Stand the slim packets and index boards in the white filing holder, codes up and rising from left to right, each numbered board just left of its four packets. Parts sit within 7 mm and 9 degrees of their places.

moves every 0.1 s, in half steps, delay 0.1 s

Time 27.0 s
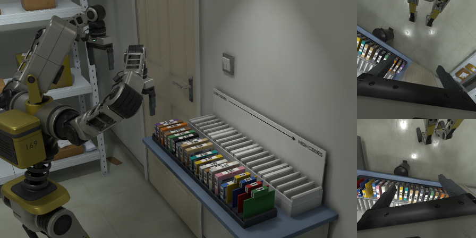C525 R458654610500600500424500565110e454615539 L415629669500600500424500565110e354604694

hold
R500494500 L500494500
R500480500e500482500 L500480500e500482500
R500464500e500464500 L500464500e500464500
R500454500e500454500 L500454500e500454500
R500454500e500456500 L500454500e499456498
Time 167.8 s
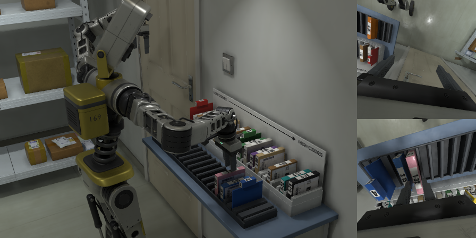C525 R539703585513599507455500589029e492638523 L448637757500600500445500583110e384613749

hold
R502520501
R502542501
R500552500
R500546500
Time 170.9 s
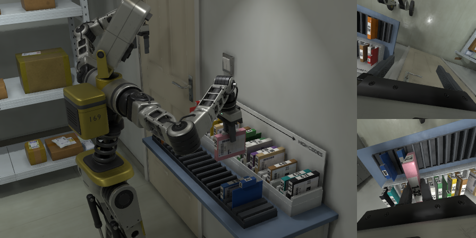C525 R539676590513599506455500589021e497640525 L448637757500600500445500583110e384613749

R495486605
R494484609e593508585
R495482611e585502593
R495484611e571494601
R494484609
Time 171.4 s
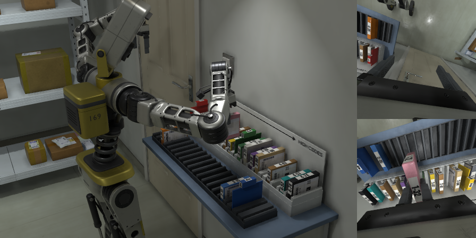C525 R537672619512599506455500589021e520642546 L448637757500600500445500583110e384613749

R494484609e550480602
R494484609e537464598
R496484609e526460599
R496482609e519468601
R495484611e509462603
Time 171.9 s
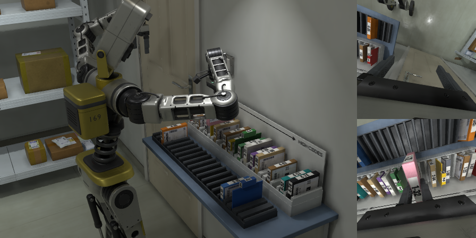C525 R536667652512599506455500589021e533634580 L448637757500600500445500583110e384613749

R495488611e500464601
R494492609e494476601
R496504609
R497520604
R496542592
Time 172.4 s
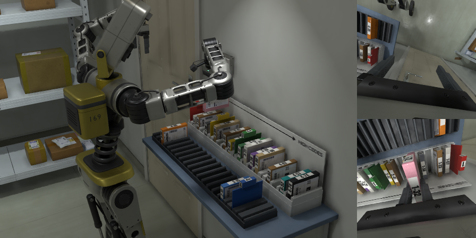C525 R534666679513599506455501589021e532629603 L448637757500600500445500583110e384613749

R498558577
R499578556
R500592537
R501598518
R502596506
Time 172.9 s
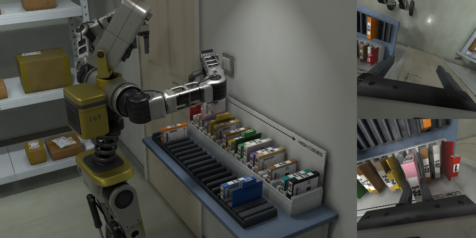C525 R533688696513599506455500589021e528640620 L448637757500600500445500583110e384613749

R502584499
R501566498
R500544500
R500526500
R500512500
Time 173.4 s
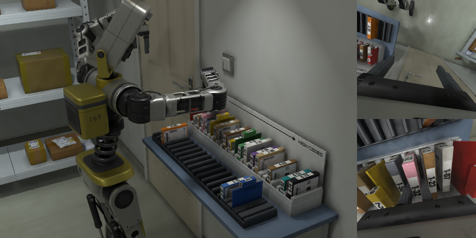C525 R533704696513599506455500589021e528648620 L448637757500600500445500583110e384613749

hold
hold
R499502498500500500515
R499502498500500500504
hold
R500502500
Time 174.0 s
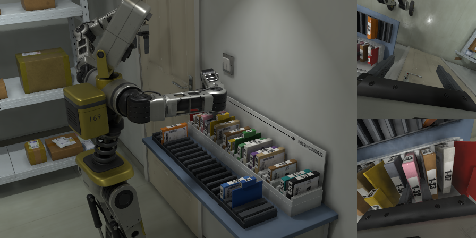C525 R533704696513599507455500589021e528648620 L448637757500600500445500583110e384613749

hold
hold
R500488500
R500472500
R500446500
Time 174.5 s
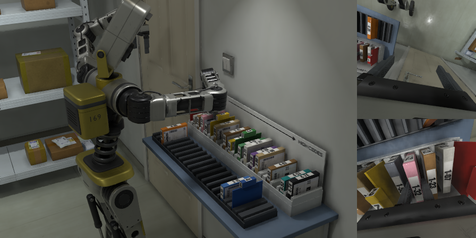C525 R533702695513599506455500589025e528647620 L448637757500600500445500583110e384613749

R498422501
R489408499e499450504
R479408497e497450505
R462426496e496458501
R445456494
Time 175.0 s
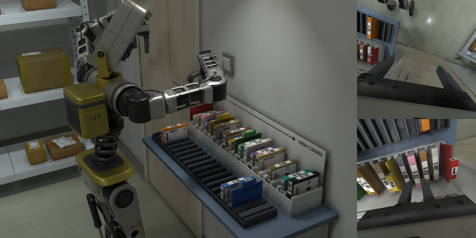C525 R530681695513599507455500589025e528638620 L448637757500600500445500583110e384613749

R430486492498500501504
R414514490
R408534488
R408540488
R408544489
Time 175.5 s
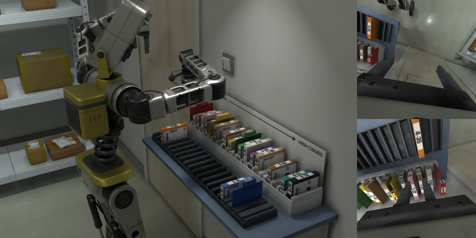C525 R508682692513599506455500589029e527637621 L448637757500600500445500583110e384613749

R411550491
R421560492e490528523
R438572492e487532522
R459570494e493530512
R481554497e494528508
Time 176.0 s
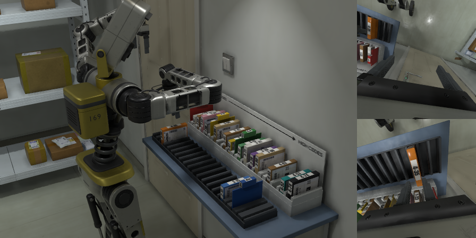C525 R488698689513599506455500589029e524644628 L448636757500600500445500583110e384613749

R496534499e498522501
Re501506498
hold
hold
hold
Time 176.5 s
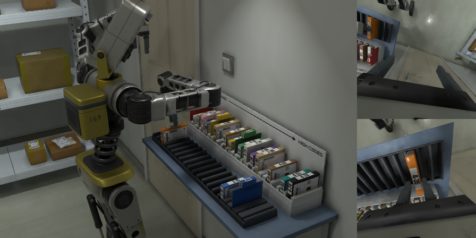C525 R487704689513599506455500589029e523648629 L448637757500600500445500583110e384613749

R500522500
R502544499
R502550499
R501544502
R498530501
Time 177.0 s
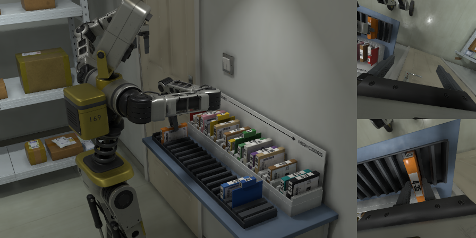C525 R487714689513599506455500589029e523653628 L448637757500600500445500583110e384613749

R500514500
hold
hold
R500500500500500500471
hold
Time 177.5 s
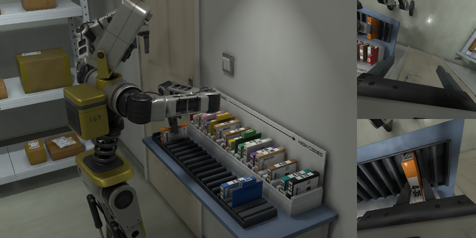C525 R487716689513599506455500589021e523654628 L448637757500600500445500583110e384613749

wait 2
R500496500
R500480500
R500458500
R500430500
R500406500
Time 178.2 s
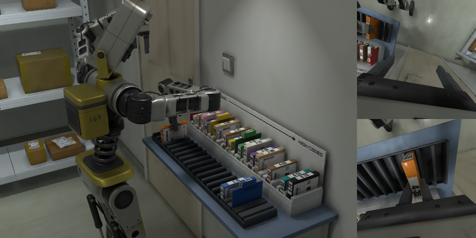C525 R487710689512599506455500589021e523650628 L448637757500600500445500583110e384613749

R500396500e504442501
R500394500e499438502
R498396501500500500500e498442501
R498402501e494446502
R500422500e495448497
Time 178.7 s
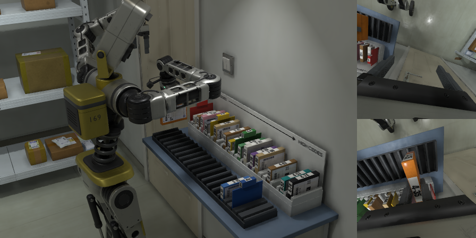C525 R487684689512599506455500589021e523637629 L448637757500600500445500583110e384613749

R500448500e493448496
R500474500e495468497
Re499492498
R500500500
hold
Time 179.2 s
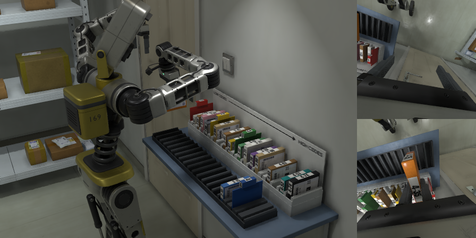C525 R487672689513599506455500589021e522628628 L448637757500600500445500583110e384613749

R502500499
R511498489
R524498475
R543496453
R561494434
R570492423
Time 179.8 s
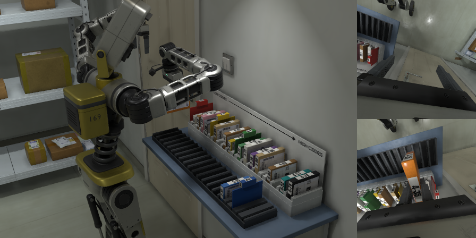C525 R494671682513599506455500589021e528629617 L448637757500600500445500583110e384613749

R572492421
R572494423e521502399
R572494423
R572492423
R572492423
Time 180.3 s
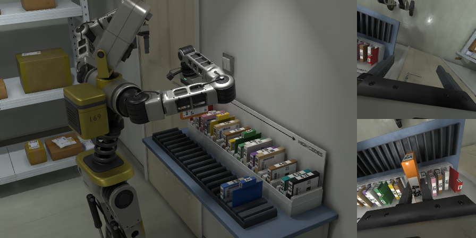C525 R514670661512599507455500589021e534631589 L448637757500600500445500583110e384613749

R572492423
R574494420
R574494420
R572492423
R572492423
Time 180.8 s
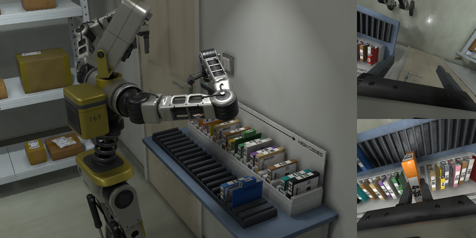C525 R532668642512599507455500589021e531635569 L448637757500600500445500583110e384613749

R572492423
R572492421e472502443
R572492421
R572492423
R572494423
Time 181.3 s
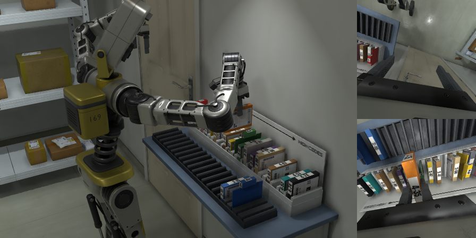C525 R552666621512599507455500589021e524637553 L448637757500600500445500583110e384613749

R572494423
R572494423
R572498423
R572504423
R570516423
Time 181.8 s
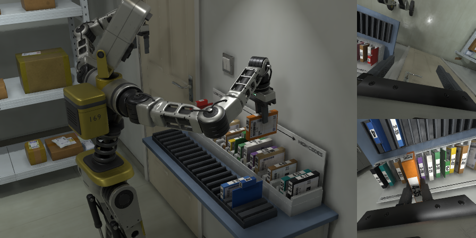C525 R574665597512599507455500589021e520638547 L448637757500600500445500583110e384613749

R568530428
R560548438e498502499
R551564449
R538578463
R524594475
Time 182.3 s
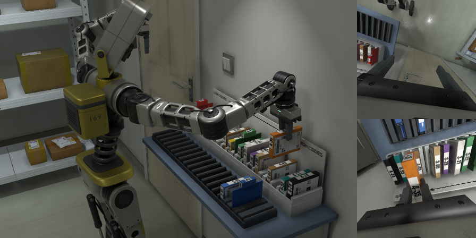C525 R589675582512599506455500589021e520639546 L448637757500600500445500583110e384613749

R513598488
R503592497
R500578500
R500564500
R501544502
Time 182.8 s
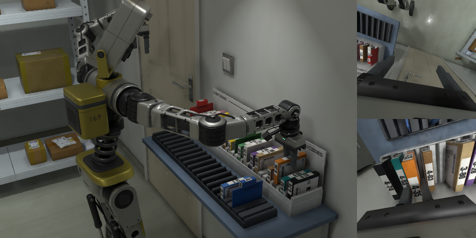C525 R592701578512599506455500589021e520646545 L448637757500600500445500583110e384613749

R499526502
R498512501
hold
hold
hold
R500502500500500500514
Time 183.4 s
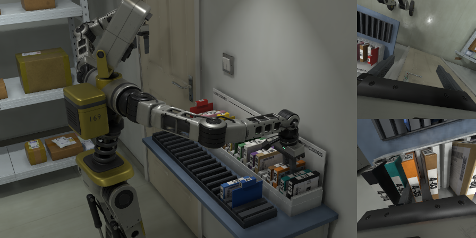C525 R592706578512599506455500589021e520647546 L448637757500600500445500583110e384613749

R500502500500500500504
hold
hold
hold
hold
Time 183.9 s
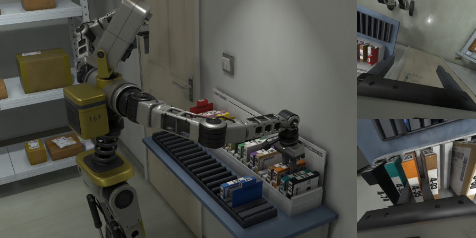C525 R592706578512599506455500589025e520647546 L448637757500600500445500583110e384613749

R500488500
R500470500
R500446500
R498420501
R491410496
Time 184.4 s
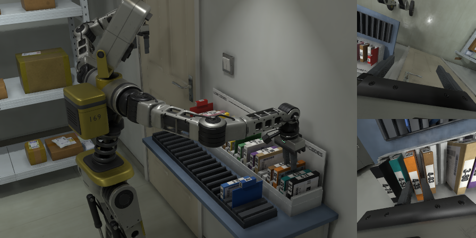C525 R592698578512599506455500589025e520646545 L448637757500600500445500583110e384613749

R479416491
R462442483
R444476476
R427504468
R416520465
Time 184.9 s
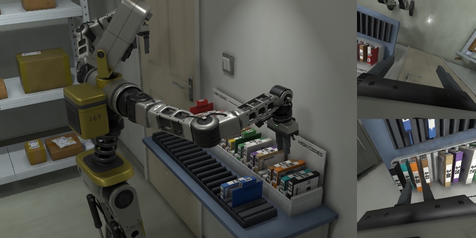C525 R580683573513599506455500589025e511642535 L448637757500600500445500583110e384613749

R409526462
R407528461e414498442
R411532462e412502451 Le502504501
R416536465e414502459
R435538474
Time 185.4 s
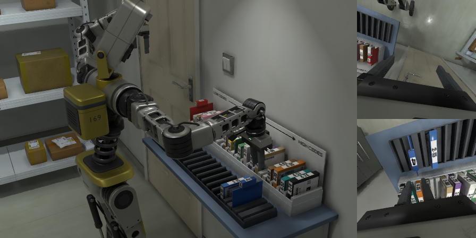C525 R556691562513599506455500589025e488642521 L448636757500600500445500583110e384613750

R465540485
R488530495
R498514499
hold
hold
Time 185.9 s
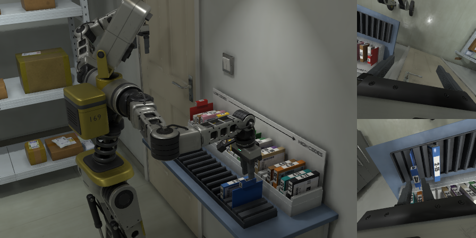C525 R551697560512599506455500589025e483641519 L448637757500600500445500583110e384614750

hold
R500518500
R500534500
R500540500
R502538499
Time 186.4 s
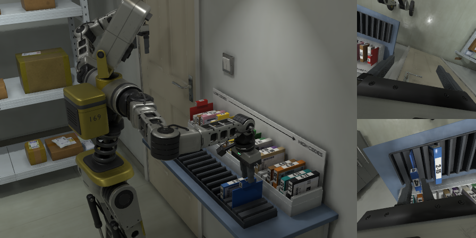C525 R551703560512599506455500589025e484641519 L448637757500600500445500583110e384614750

R500524500
R500510500
hold
hold
R500500500500500500475
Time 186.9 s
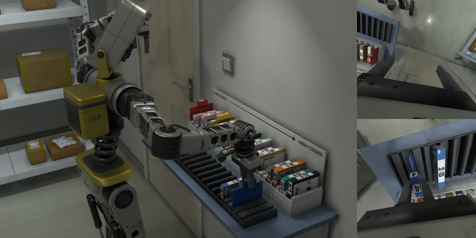C525 R552706560512599506455500589025e484641519 L448637757500600500445500583110e384614750

hold
hold
hold
R500496500
R500480500
R500456500
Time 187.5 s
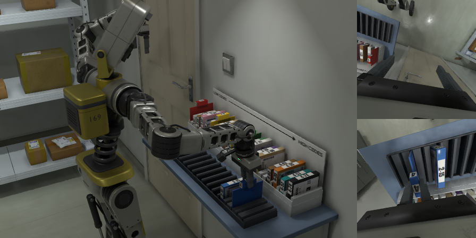C525 R552705560512599506455500589017e484641519 L448637757500600500445500583110e384614750

R500426500
R500402500e500506500
R499392502e509506504
R501396502e518506506
R500420500
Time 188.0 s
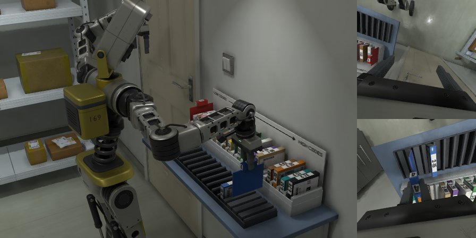C525 R551682560513599506455500589017e485642520 L448636757500600500445500583110e384613750

R500446500
R500472500
hold
hold
hold
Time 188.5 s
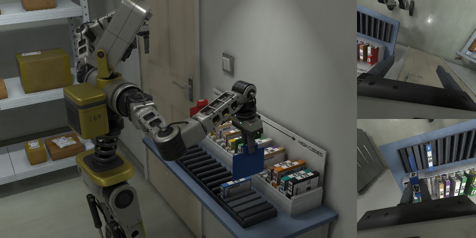C525 R551672560512599506455500589017e487642520 L448637757500600500445500583110e384613750

hold
R511496510
R523492523
R538484542
R552478556
R563476566
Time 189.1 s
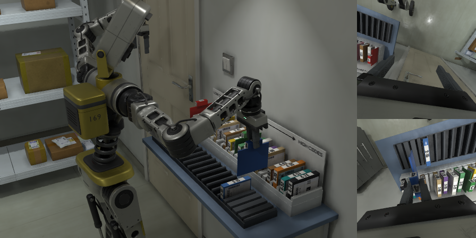C525 R557670567512599506455500589017e494641523 L448637757500600500445500583110e384613750

R566478569
R567486571
R568496569
R563512566
R557530559
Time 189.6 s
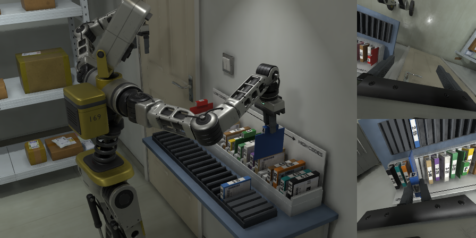C525 R577667587512599506455500589017e518640543 L448637757500600500445500583110e384613750

R543552544
R531572529
R516582514e499514496
R505584503
R500574500
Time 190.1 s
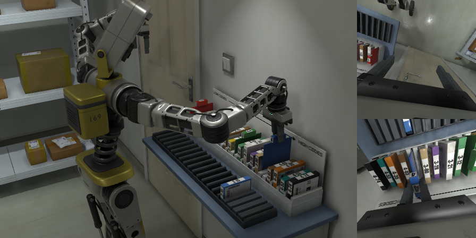C525 R584685595512599506455500589017e521644548 L448637757500600500445500583110e384614750

R499564498
R500544500
R500526500
R498512501
hold
